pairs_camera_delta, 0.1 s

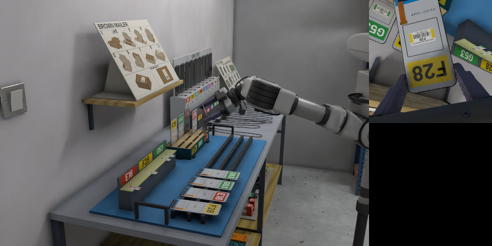R 85 -42 1593, -85 48 23, 21 70 -68, 71. Camera 632, -1 -96 -28

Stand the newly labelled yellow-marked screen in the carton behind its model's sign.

position x=-34 y=-13 z=+24 rotation rx=-12.6 ry=+12.3 rz=+8.3 grip=-4
